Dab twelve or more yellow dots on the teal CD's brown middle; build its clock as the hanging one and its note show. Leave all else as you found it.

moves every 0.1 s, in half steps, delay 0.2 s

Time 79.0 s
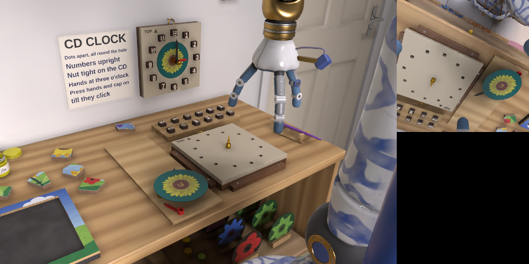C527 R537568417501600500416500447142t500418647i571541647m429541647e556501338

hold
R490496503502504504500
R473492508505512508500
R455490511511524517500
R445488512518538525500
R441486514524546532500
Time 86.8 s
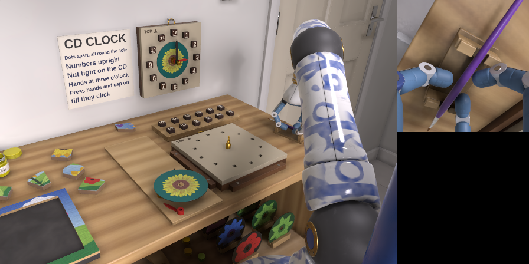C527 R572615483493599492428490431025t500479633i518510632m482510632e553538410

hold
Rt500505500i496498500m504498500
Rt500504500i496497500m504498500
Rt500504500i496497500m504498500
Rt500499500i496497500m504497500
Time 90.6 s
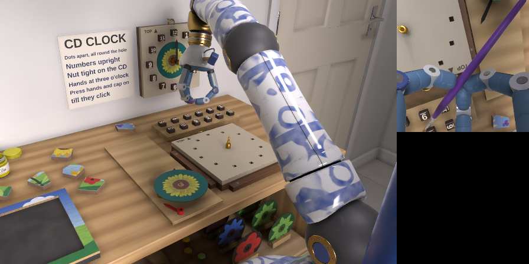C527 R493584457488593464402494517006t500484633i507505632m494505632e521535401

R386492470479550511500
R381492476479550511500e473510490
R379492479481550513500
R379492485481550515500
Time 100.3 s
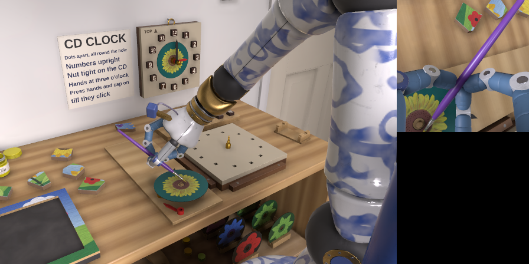C527 R474598414435575509510497599006t500484633i508505631m494504632e544501350

R507496492
R498506494
R492512497
R492510499
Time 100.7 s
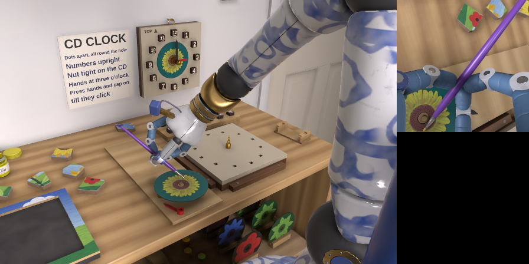C527 R476596412435575509510497599006t500484633i508505631m494504632e547501349

R498502502
R506492500
R510488499
R509490493
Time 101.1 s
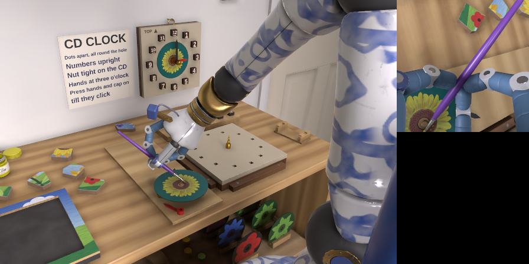C527 R474598412435575508510497599006t500484633i508505631m494504632e546501349

R503496488
hold
hold
hold
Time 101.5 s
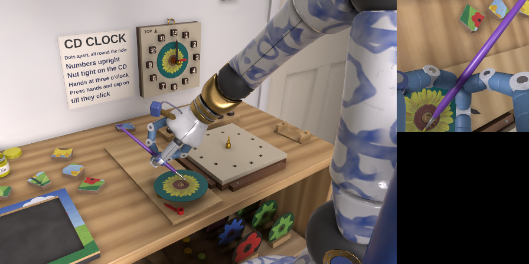C527 R476596411434575509510497599006t500484633i508505631m494504632e549501348

R496506500
R490512501
hold
hold
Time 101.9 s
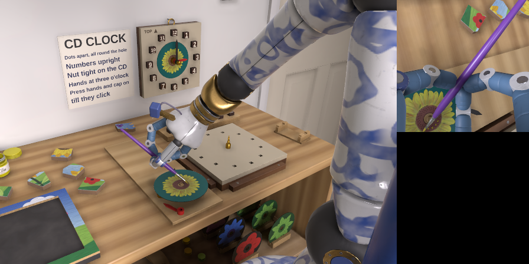C527 R476597411434575509510497599006t500484633i508505631m494504632e548501348

R506492498
R510488497
R507488492
R497496490
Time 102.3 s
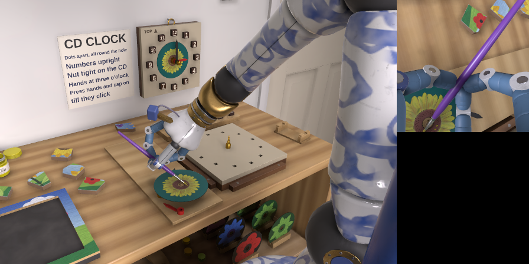C527 R475597411435575509510497599006t500484633i508505631m494504632e547501348

R490506493
R488512499
R492510501
hold
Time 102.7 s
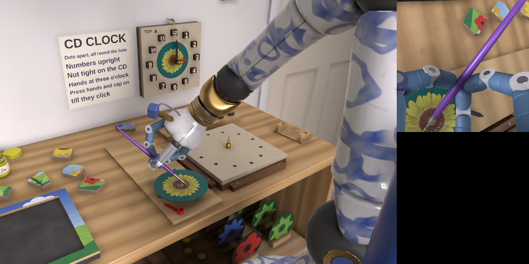C527 R475596409435575509510497599006t500484633i508505631m494504632e549501347

R506494498
R510488499
R504488496
R494496494
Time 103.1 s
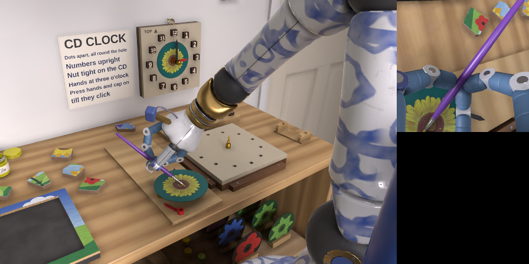C527 R474597409435575509510497599006t500484633i508505631m494504632e548501348

R486506495
R488512499
R492510501
R498502500
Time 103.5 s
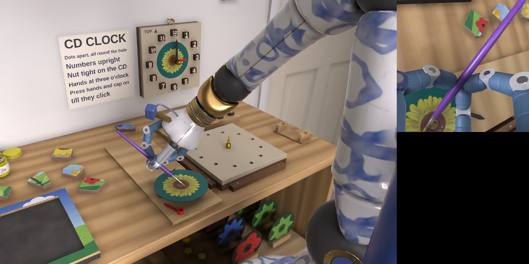C527 R474597408435575509510497599006t500484633i508505631m494504632e549501347

R506492498
R510488499
R502490498
R492496497
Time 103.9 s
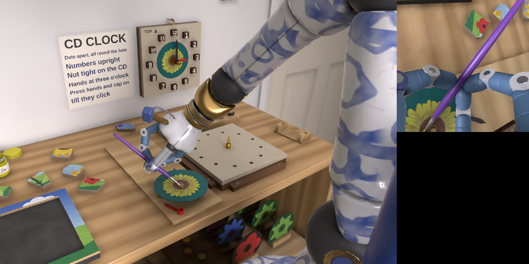C527 R473597408435575509510497599006t500484633i508505631m494504632e548501348

R486506499
R488512501
R492510501
R498502500
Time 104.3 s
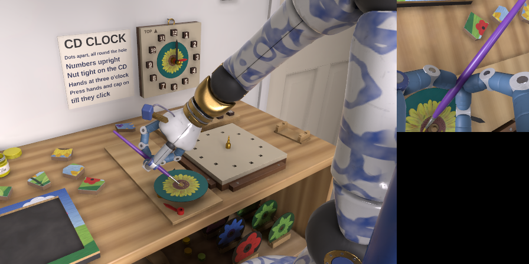C527 R472597408435575509510497599006t500484633i508505631m494504632e549501347

R506492500
R510488499
R502490500
R492496501
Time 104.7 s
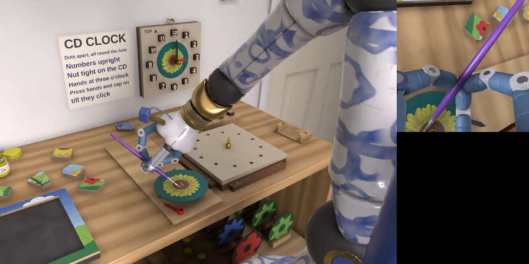C527 R471597408435575509510497599006t500484633i508505631m494504632e548501348

R486506503
R488512503
R492510501
R498502500
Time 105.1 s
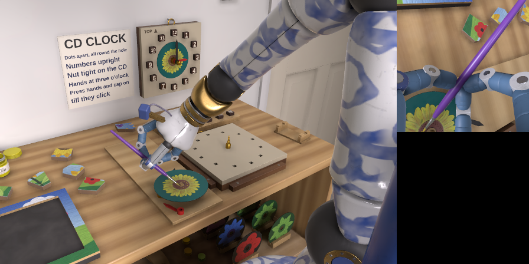C527 R471596408435575509510497599006t500484633i508505631m494504632e547501348

R506494498
R510488499
R504490502
R496494506
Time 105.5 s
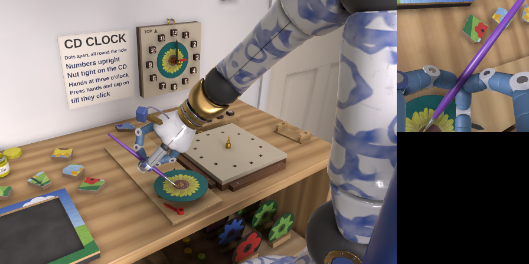C527 R470597408435575509510497599006t500484633i508505631m494504632e546501348

R494500506
hold
R500498502502500502500
hold
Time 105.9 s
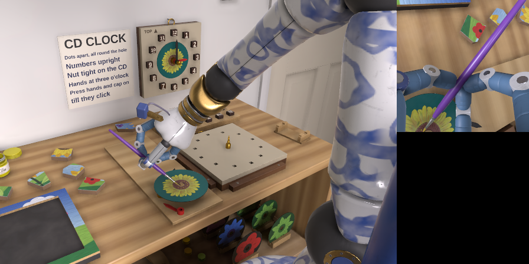C527 R470596409435575508510497599006t500484633i508505631m494504632e547501348

R500500500
hold
hold
R494506500
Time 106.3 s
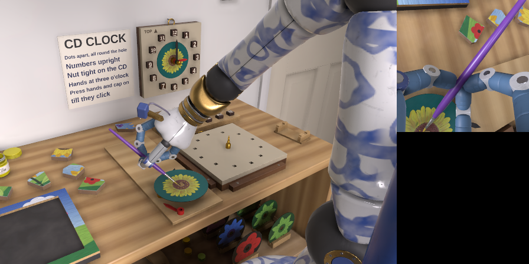C527 R470596409434574509510497599006t500484633i508505631m494504632e547501348

R490512501498500498500
R490510501
hold
R506492498
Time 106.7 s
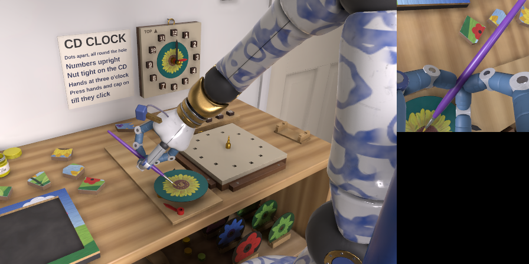C527 R469597409434575509510497599006t500484633i508505631m494504632e545501349

R510486501
R506490504
R497498510
R491506509
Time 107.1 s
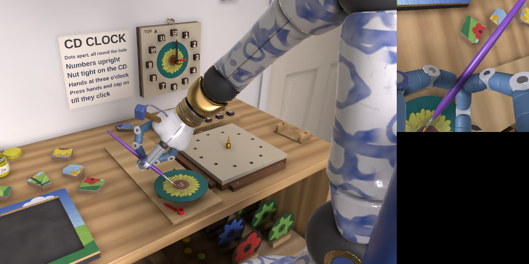C527 R469596409435575508510497599006t500484633i508505631m494504632e546501349

R490512505
hold
hold
R506494498
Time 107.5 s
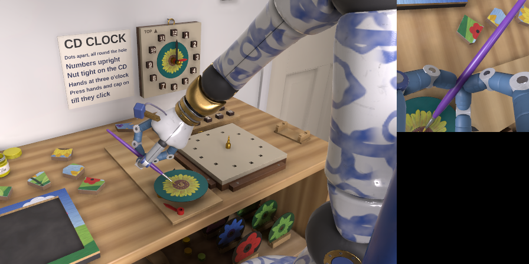C527 R468597411435575508510498599006t500484633i508505631m494504632e543501350

R510488499
R508490505
R501496510
R493506510
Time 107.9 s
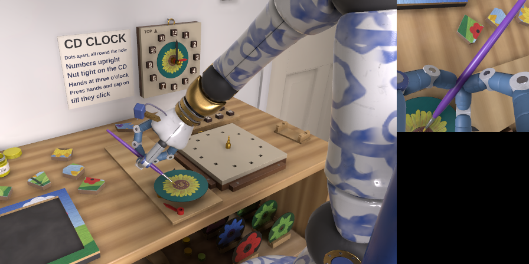C527 R469597411435575508510497599006t500484633i508505631m494504632e544501349

R490510505
R492510501
R498502500
R506492498
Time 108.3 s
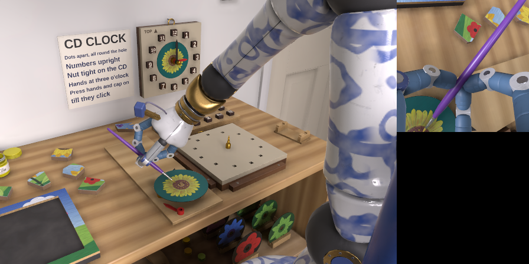C527 R468597412435575508510497599006t500484633i508505631m494504632e542502351

R512488499
R512490505
R507496509
R497506508
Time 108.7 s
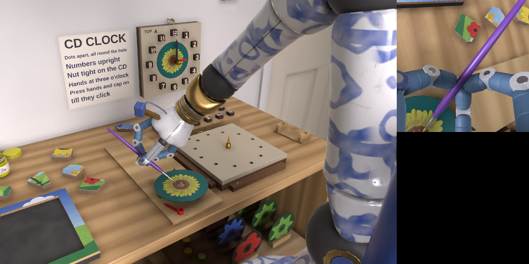C527 R469597412435575509510497599006t500484633i508505631m494504632e544502350

R492512505
R492510501
R498502500
R506494498
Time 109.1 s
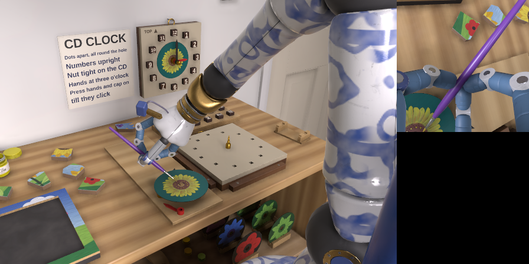C527 R469597414435575508510497599006t500484633i508505631m494504632e542502351

R510488501
R512490503
R512496507
R502506506
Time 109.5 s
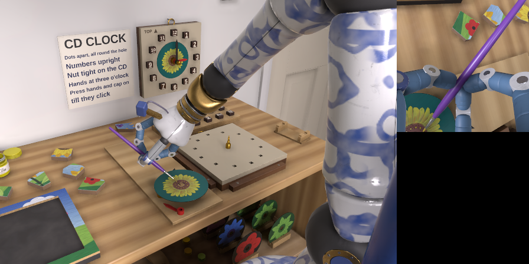C527 R469597413435575508510497599006t500484633i508505631m494504632e543502351

R494512504
R492510499
R498502500
R504492498
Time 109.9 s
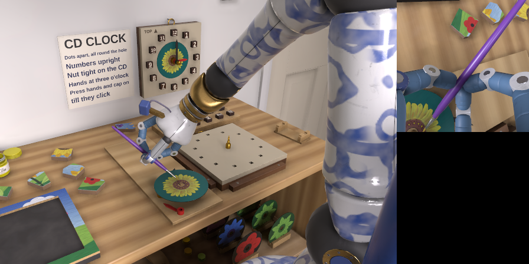C527 R470597415435575508510497599006t500484633i508505631m494504632e542502351

R508486499
R504478494
R495476490
R483480479
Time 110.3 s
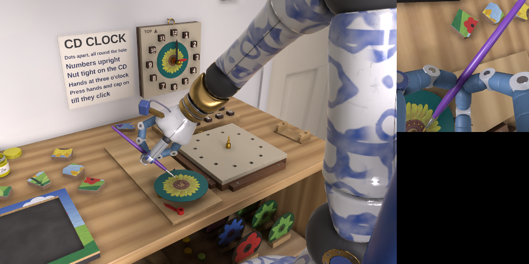C527 R470596414435575508510497599006t500484633i508505631m494504632e543502351

R476484472
R476490472
R481492479500500502500
R491496489
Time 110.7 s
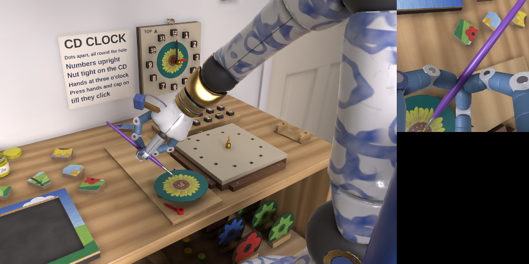C527 R468592410435575509510497599006t500484633i508505631m494504632e547501348

R496498496
hold
hold
R500476500
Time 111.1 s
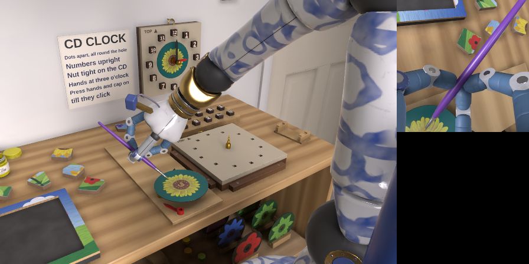C527 R465591408434575509510498599006t500484633i508505631m494504632e548501347

R504454504500498500500
R529450522500492498500
R557462544500480494500
R576480560503462488500
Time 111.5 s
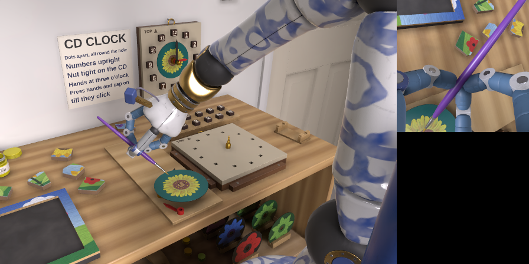C527 R465587408434575508510498600006t500484633i508505631m494504632e550501346

R584498564503444484500e426510555
R582510564505434482500
R578512562507430482500
R578514562511432483500
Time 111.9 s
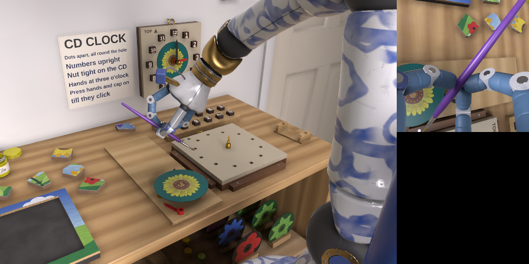C527 R480582418440580494485496599006t500484633i508505631m494504632e544502351

R578514562513430483500
R576514558515430485500
R576514558515430487500
R578514558517430489500
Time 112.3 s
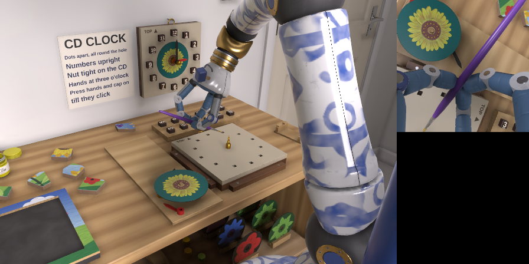C527 R497585430458587474439494579006t500484633i508505631m494504632e530508368

R576514556519432491500
R578514556520432495500e499524542
R578514556520430497500
R578514556520430499500
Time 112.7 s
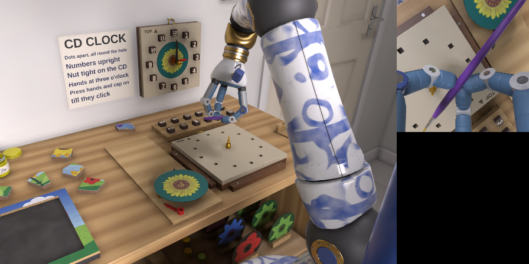C527 R514588442480593470409493540006t500484633i508505631m494504632e527515380

R578512554522432502500
R580512556522432504500
R580512556522430506500
R580514556520430507500
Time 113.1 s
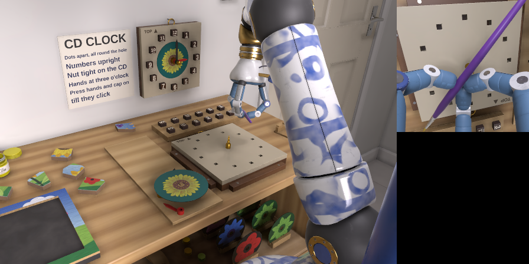C527 R531590453493597476401491491006t500484633i508505631m494504632e530518387

R584514558517432509500
R592514565515444509500e543528545
R595516567511458509500e548542556
R595522569508474505500
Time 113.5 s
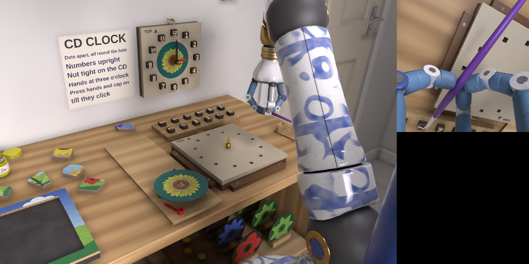C527 R548593465497599486418490444006t500484633i508505631m494504632e538521394

R592530565504490502500
R565546545
R536560525
R511556511
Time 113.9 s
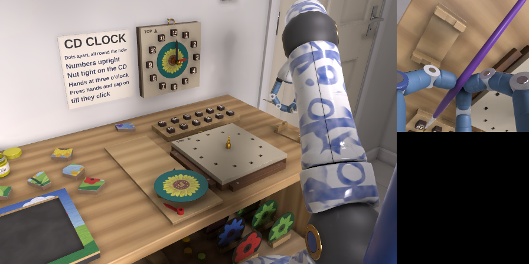C527 R568597479495599490432489428006t500484633i508505631m494504632e549532406

R504542504
R500522500
hold
R498500500
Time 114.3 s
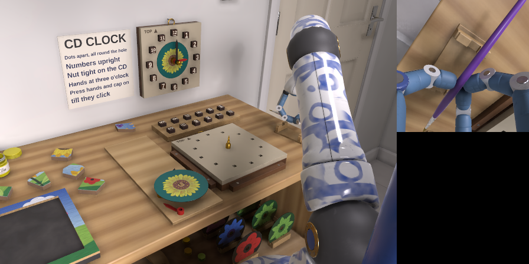C527 R573608482495599490432489428006t500484633i508505631m494504632e552538411

hold
hold
hold
R502510500502500502500
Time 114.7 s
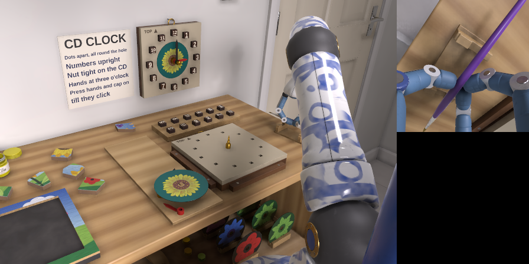C527 R572609482495599491432490428006t500484633i508505631m494504632e551537410

R504520500502502502500
R502524498
R500522500
R500512500
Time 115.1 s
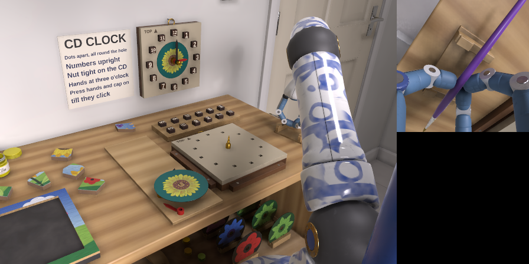C527 R573611482494599491431489428006t500484633i508505631m494504632e552537410

Ri499497499
hold
hold
Rt500503498m501497498
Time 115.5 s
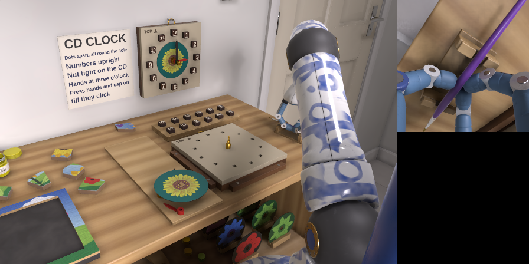C527 R573614482494599491431489428006t500484633i508505631m494504632e552538411

Rt500501500i500499500m501499500
Rt500499500i501500500m499500500
Rt500499500i501501500m499501500
Rt500498500i502501500m498501500
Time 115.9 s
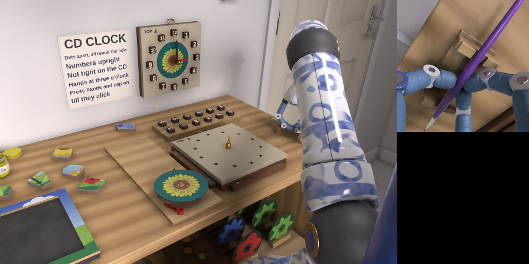C527 R573614482494599491431489428006t500483633i508505632m494504632e552538411

Rt500498500i503501500m497501500
Rt500495499i507504500m493503500
Rt500495499i507504500m490505500
Rt500498499
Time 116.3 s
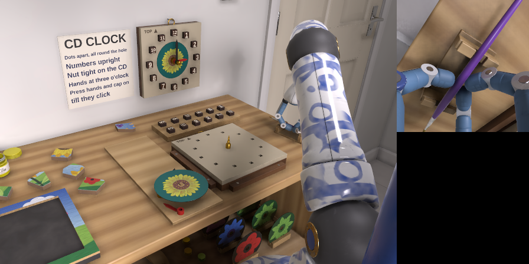C527 R573614482494599491431489428011t500481633i510506632m492506632e552538411

Rt500502500i504502501
hold
hold
R500496500
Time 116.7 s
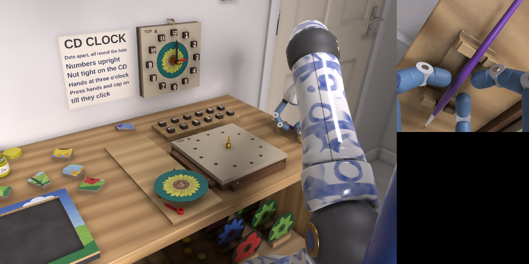C527 R573614482494599491431489428025t500478632i517510632m483510632e552538411

R500480500
R500458500
R500432500
R500416500
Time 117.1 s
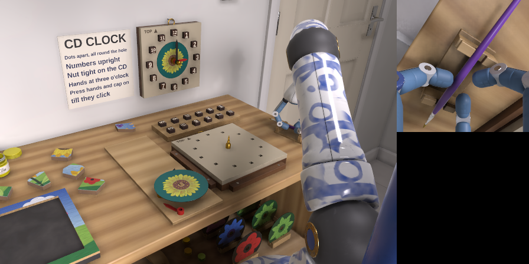C527 R573613482494599491431489428025t500479633i518510632m482511632e552538411

R500416500e504494496
R500428500e506500498
R500446500e508504501
R502460500
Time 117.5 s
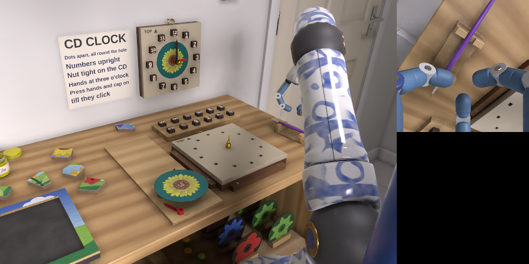C527 R573597482494599492431490428025t500480633i518510632m482511632e553535409

R500478500
hold
hold
hold
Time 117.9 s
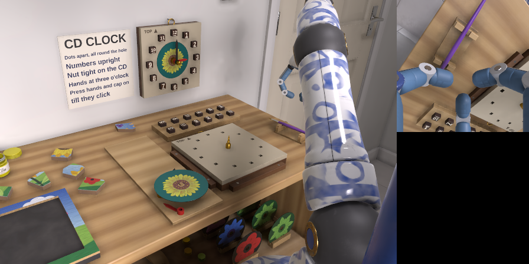C527 R573588482494599492431490428025t500480633i518510632m482511632e555536409

Rt500497502i502501502m498501502
Rt500485511i513508511m487507511
Rt500463517i533519517m467519517
Rt500448512i546527512m454526512
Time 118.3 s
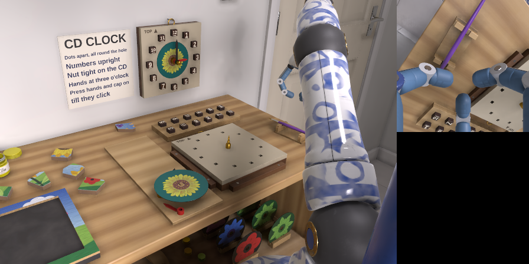C527 R573588482494599491431490428026t500479633i518510633m482511633e555536409

Rt500458504i540523503m459523503
Rt500473497i524514497
Ri510506497
Rm497502499
